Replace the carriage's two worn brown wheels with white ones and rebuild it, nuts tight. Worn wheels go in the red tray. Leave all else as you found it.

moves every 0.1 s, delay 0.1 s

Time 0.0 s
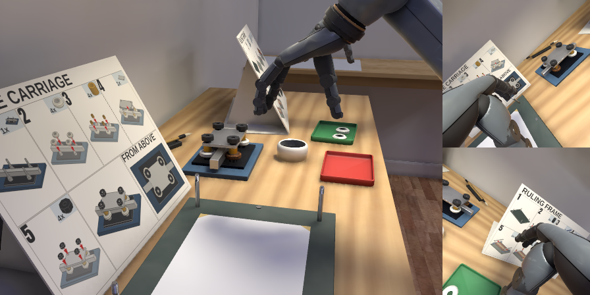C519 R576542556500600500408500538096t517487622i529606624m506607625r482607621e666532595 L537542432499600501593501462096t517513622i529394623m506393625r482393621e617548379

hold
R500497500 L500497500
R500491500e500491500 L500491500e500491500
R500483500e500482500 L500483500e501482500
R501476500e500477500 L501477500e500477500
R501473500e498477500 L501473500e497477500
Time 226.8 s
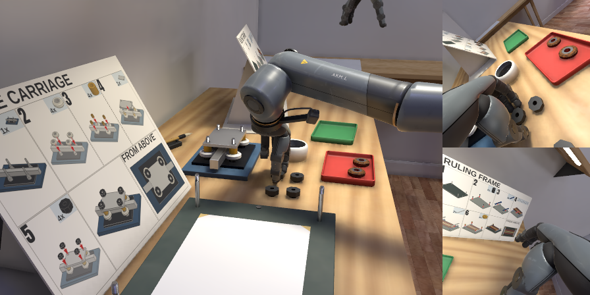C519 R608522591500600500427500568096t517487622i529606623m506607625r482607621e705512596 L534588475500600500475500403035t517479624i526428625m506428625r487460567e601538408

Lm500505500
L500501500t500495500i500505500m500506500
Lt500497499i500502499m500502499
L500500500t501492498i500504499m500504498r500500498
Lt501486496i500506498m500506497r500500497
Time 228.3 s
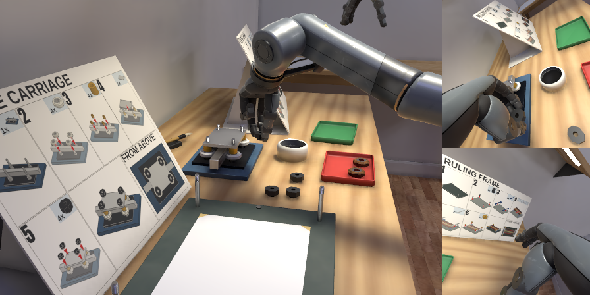C519 R608522591500600500427500568096t517487622i529606623m506607625r482607621e705512596 L521566483501600500541500409020t516471623i525433624m506435624r487459558e600541413

L468503521500473501500r500499499
L479504515500481502500
L490503508499490502500
hold
L500501500500500500500
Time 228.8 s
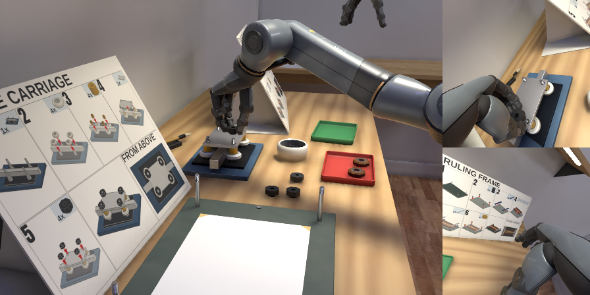C519 R608522591500600500427500568096t517487622i529606623m506607625r482607621e705512596 L511567490500600500566500425020t516471623i525433624m506435624r487458557e597543422

hold
hold
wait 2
L501502500
L501504500
L501510499
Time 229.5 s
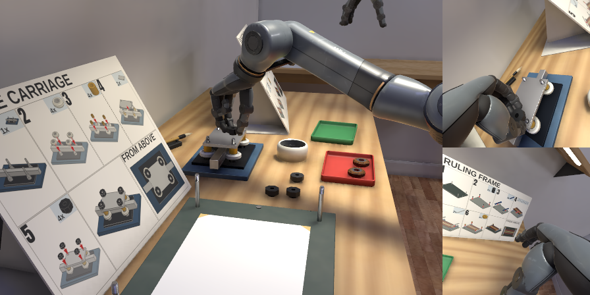C519 R608522591500600500427500568096t517487622i529606623m506607625r482607621e705512596 L511568490500600500566500425020t516471623i525433624m506435624r487458557e597543422

L501513499500501500500
L500509500500506500500
L500503500500512500500
L500501499500522500500
L500502499500532500500
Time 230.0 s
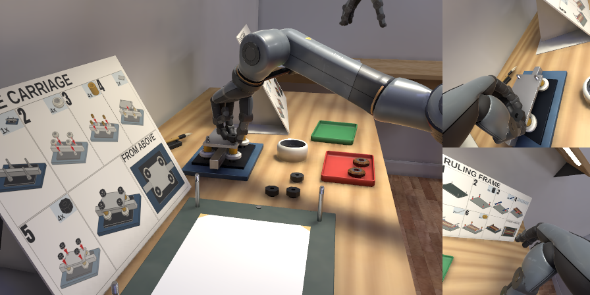C519 R608522591500600500427500568096t517487622i529606623m506607625r482607621e705512596 L512572490500600500559500419020t516471623i525433624m506434624r487458557e597543421

L500502498500536499500e476484500
L499501498500537499500
L499501498500537499500
L499501498499536499500
L499501498499536500500
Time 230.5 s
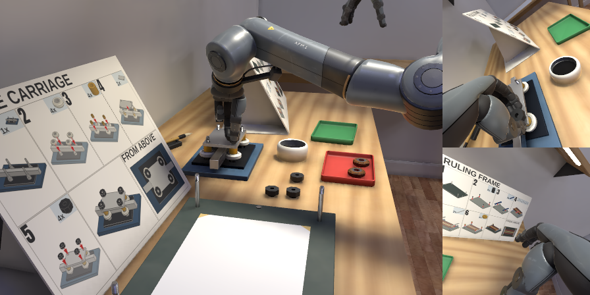C519 R608522591500600500427500568096t517487622i529606623m506607625r482607621e705512596 L511572490500600500490500401020t517470623i525433624m506434624r487458557e580532423

L499501498500534500500
L499501498500521499500
hold
L500501499499501500500
hold
